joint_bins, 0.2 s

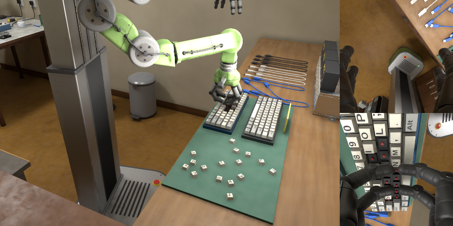R joints -30 -3 37 62 151 109 8, 455 46 848, 3 14 -99, -97 23 0, 5, tips 18 -11 131, 18 10 131, -18 10 131, -18 -10 130. L joints 39 -5 94 29 107 163 -168, 424 476 1116, 0 0 -100, 56 -83 0, 126, tips 18 74 147, 18 -74 147, -18 -74 147, -18 74 147. Torso joints 806. Base. Camera 429 -938 1378, -17 84 -52, 98 20 0

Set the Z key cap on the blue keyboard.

141 116 137 134 124 137 94 40 128 126 128 128 131 128 128 130 128 128 126 128 128 127 129 128 128 128 128 255 128 128 128 128 128 128 128 128 128 128 128 128 128 128 128 128
